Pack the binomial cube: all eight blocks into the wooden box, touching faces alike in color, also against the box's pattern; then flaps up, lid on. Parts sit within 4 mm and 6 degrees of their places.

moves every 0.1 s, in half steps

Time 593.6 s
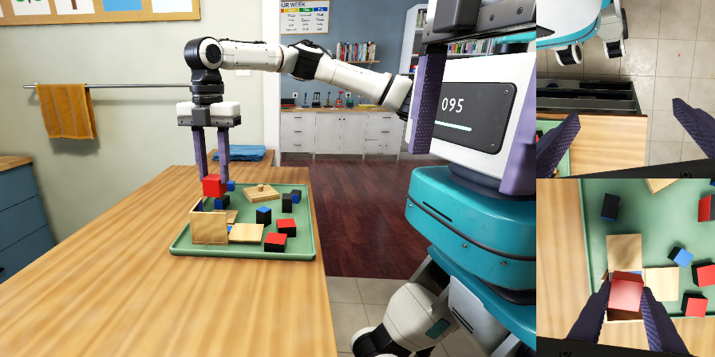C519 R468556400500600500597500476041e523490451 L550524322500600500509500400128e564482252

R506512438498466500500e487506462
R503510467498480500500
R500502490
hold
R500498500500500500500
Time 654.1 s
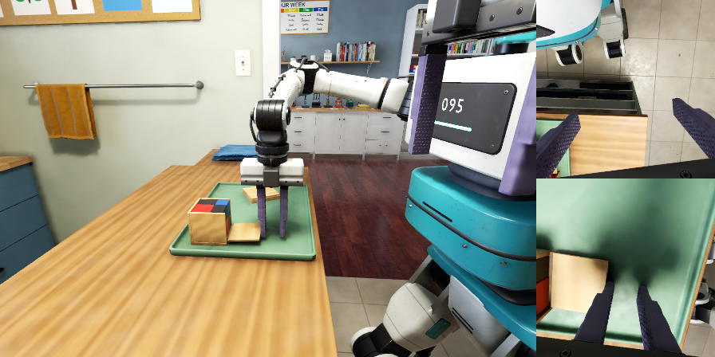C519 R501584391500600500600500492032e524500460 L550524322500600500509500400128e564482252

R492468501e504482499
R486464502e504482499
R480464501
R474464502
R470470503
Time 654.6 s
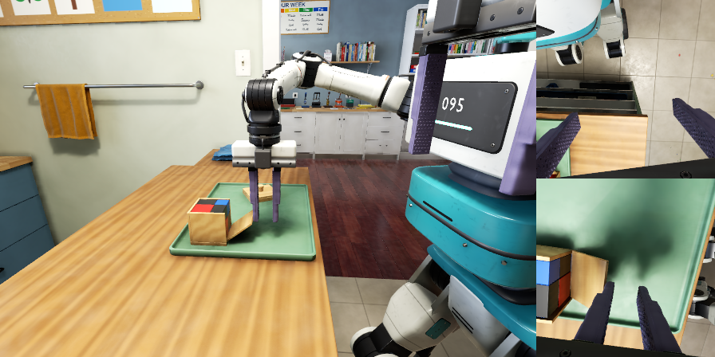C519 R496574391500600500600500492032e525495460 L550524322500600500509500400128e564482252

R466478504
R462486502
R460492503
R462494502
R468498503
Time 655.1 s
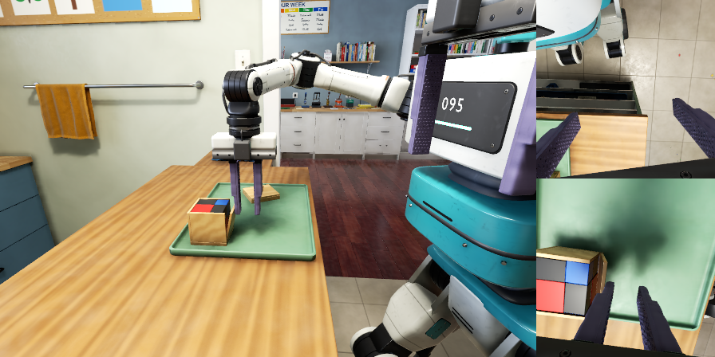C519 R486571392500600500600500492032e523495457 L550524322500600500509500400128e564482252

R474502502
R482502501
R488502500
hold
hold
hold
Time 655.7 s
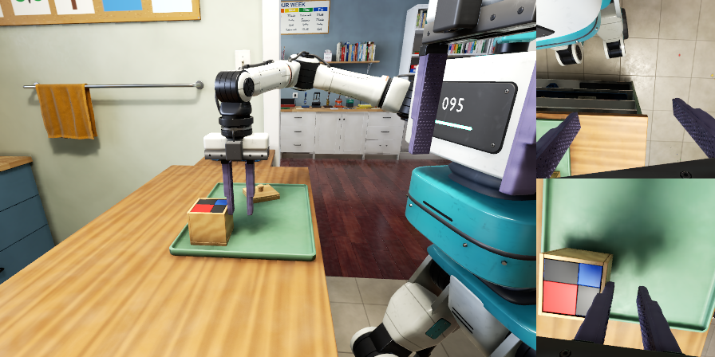C519 R483571392500600500600500492032e523496456 L550524322500600500509500400128e564482252

R506502499e502494500
R514494500e505488503
R512462500e509478505
R505430507e511470506
R505438540e522476533
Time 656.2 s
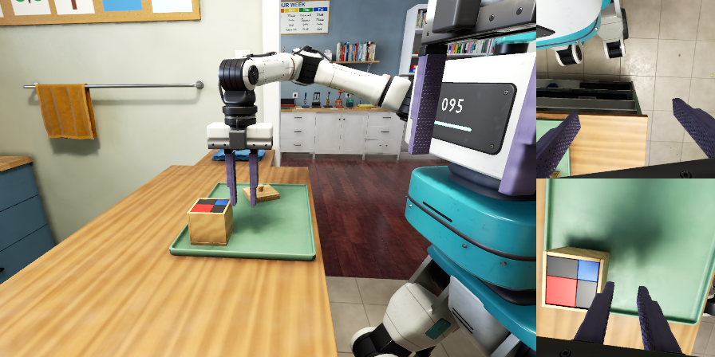C519 R485564393500600500600500492032e524492457 L550524322500600500509500400128e564482252

R509466578500502498500e533490561
R513498599500504498500e540506578
R513516601500504500500
R513528601
R513532601502502500500
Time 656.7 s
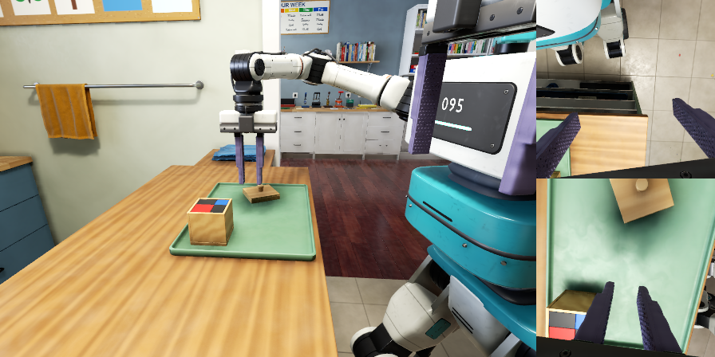C519 R488563417500600499599500489032e535494477 L550524322500600500509500400128e564482252

R513536599502504498500
R512536597e550524556
R511538600502502500500e553522552
R510536596500502500500e553528548
R510530583500504500500e545524537
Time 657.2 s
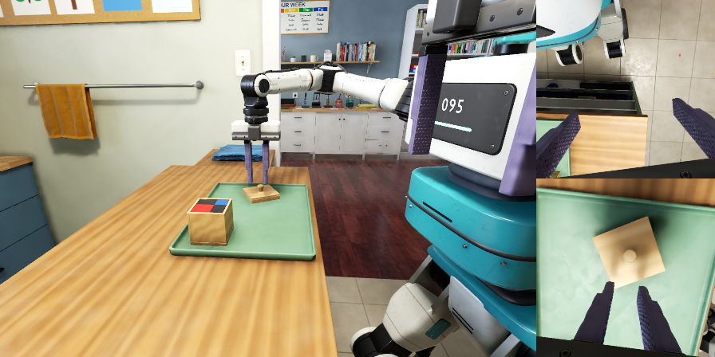C519 R491573444500600499599500487032e549502492 L550524322500600500509500400128e564482252

R509524565
R504514538502502500500
hold
hold
hold
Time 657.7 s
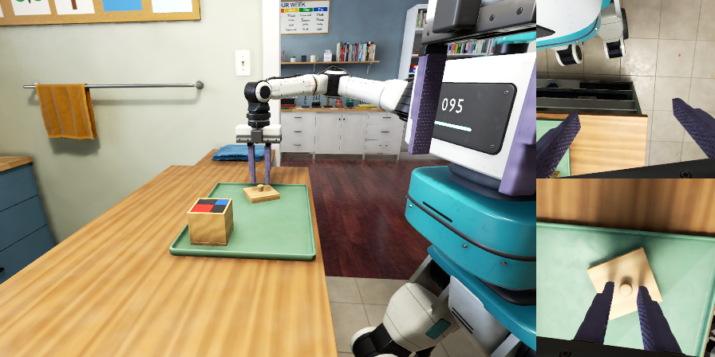C519 R493576453501600500599499485032e554504496 L550524322500600500509500400128e564482252

hold
R500516500
R500530500
R500530500
R500518500500500502500
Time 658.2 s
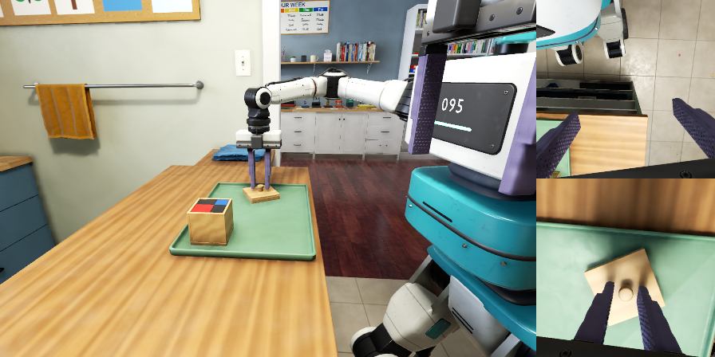C519 R493581453501600500599499485032e554506496 L550524322500600500509500400128e564482252

R500508500
R500504500
hold
R500500500500500500483
hold
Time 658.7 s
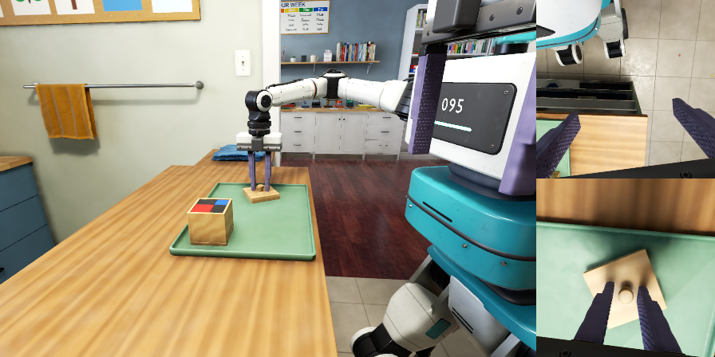C519 R493582453500600500599500485032e554506496 L550524322500600500509500400128e564482252

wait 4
R500500500500500500496
hold
hold
R500486500
R499470496
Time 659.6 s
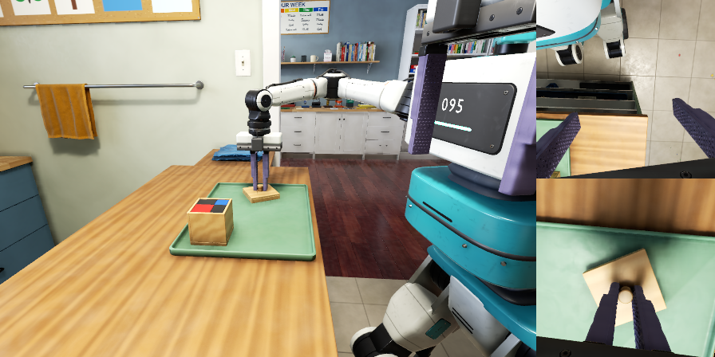C519 R493581453500600500599500485018e554506496 L550524322500600500509500400128e564482252

R490448477498506500500
R481432457498514500500
R473434438498518500500e459460464
R469448426498516500500
R466460421498516502500
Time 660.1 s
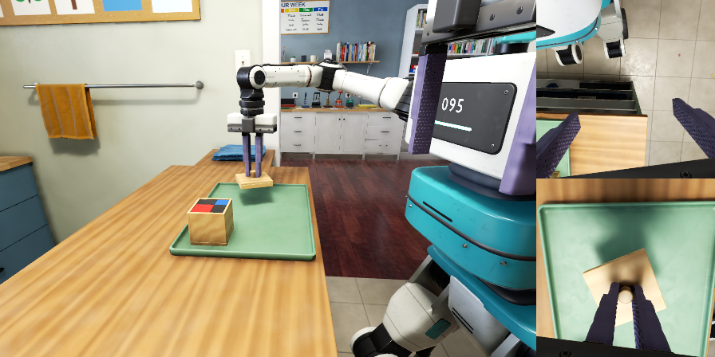C519 R487566441499600499597500474018e546498489 L550524322500600500509500400128e564482252

R466468417498518502500
R463474413496518503500
R463480411496516503500
R463486413498516502500e456478432
R463488413498518502500
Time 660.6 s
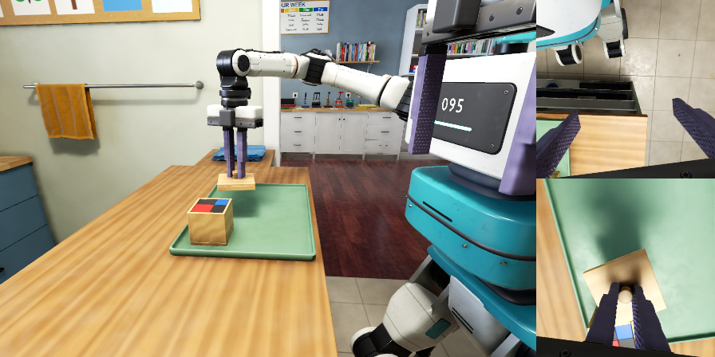C519 R477559417498600497591501459018e532492472 L550524322500600500509500400128e564482252

R463492411496518503500
R463498413496516503500
R467500424497516505500
R474502442496516503500
R486502468498510502500
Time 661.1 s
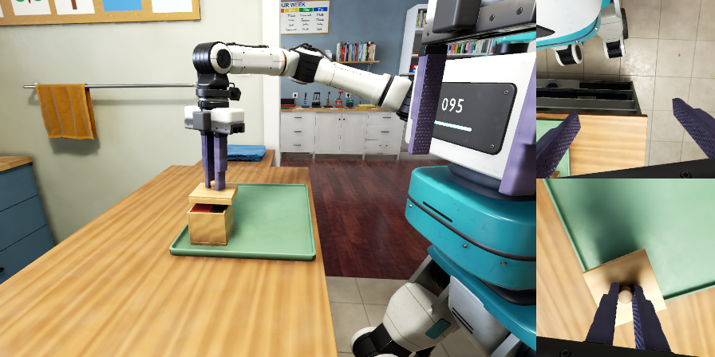C519 R468558396495600496583502444018e523492453 L550524322500600500509500400128e564482252

R496500489
R500500500
hold
hold
hold
R498506500498500500500
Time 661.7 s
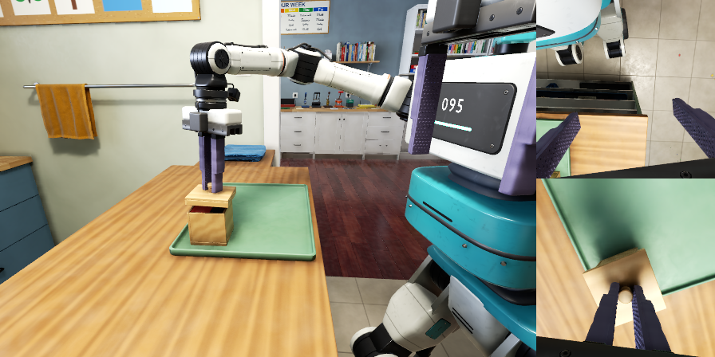C519 R468558395494600496582502443018e523492452 L550524322500600500509500400128e564482252

R498514500e500500502
R498516500
R500514498
R495510495
R491504493
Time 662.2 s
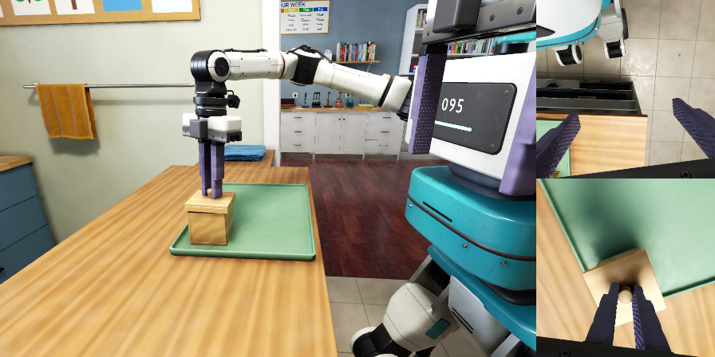C519 R467562394494600495582502443018e522493452 L550524322500600500509500400128e564482252

R493502493504500497500
R497506496505500493500
R498508498505500493500
R500510500505500495500
R502512502
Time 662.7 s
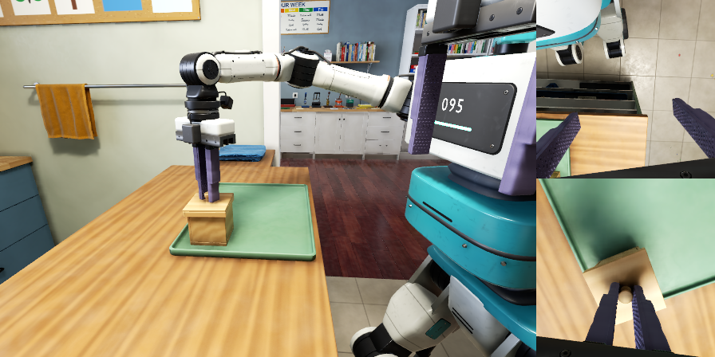C519 R466564393499600499582500443018e520494446 L550524322500600500509500400128e564482252

R500514500
R500508500
R500504500
hold
hold
R500504500500500498517
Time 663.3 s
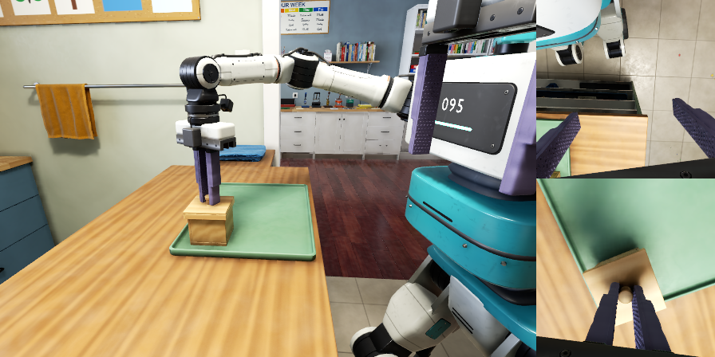C519 R466565393499600499582500443018e520495446 L550524322500600500509500400128e564482252

hold
R500504500500500500500
hold
R500492502
R500480502
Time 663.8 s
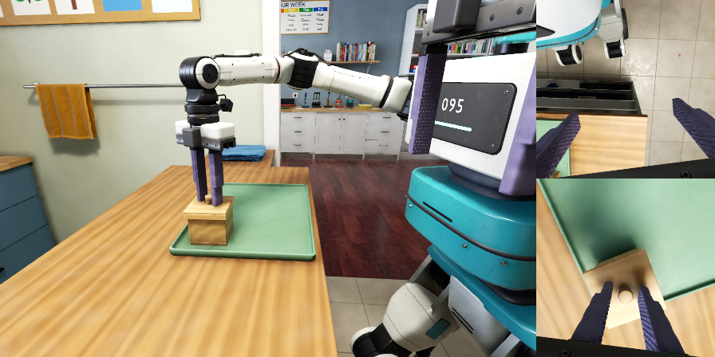C519 R466565394500600499582500443035e520495446 L550524322500600500509500400128e564482252

R502462502500500500540
R508444501500500500540
R523432506500500500523e516462513
R544428511e523454527
R562436518
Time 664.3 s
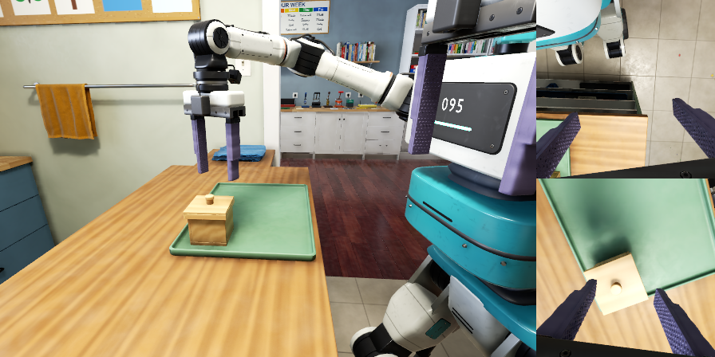C519 R473548395499600499582500443079e524487450 L550524322500600500509500400128e564482252

R572450520
R560470516
R530488509
R508498501
hold
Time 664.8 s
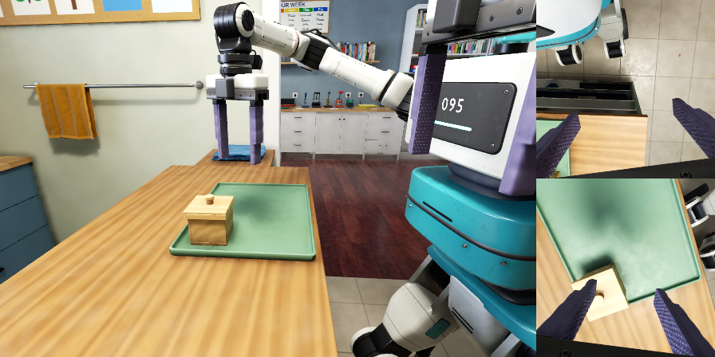C519 R483543398499600499582500443079e529483458 L550524322500600500509500400128e564482252

hold
hold
hold
hold
hold
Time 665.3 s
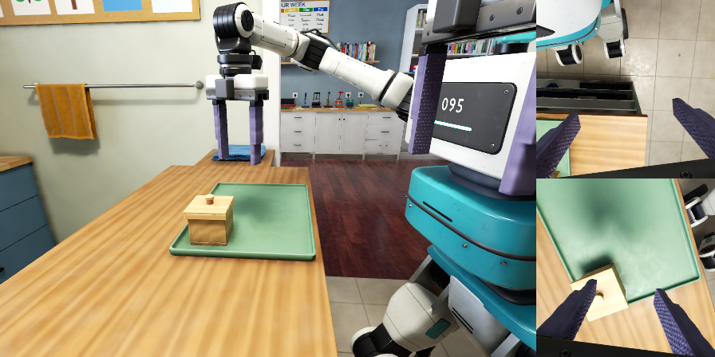C519 R483543398500600499582500443079e529483458 L550524322500600500509500400128e564482252

hold
hold
hold
hold
hold
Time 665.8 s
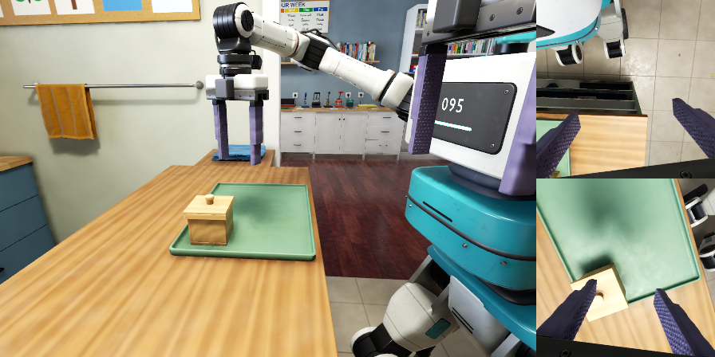C519 R483543398500600499582500443079e529483458 L550524322500600500509500400128e564482252

done
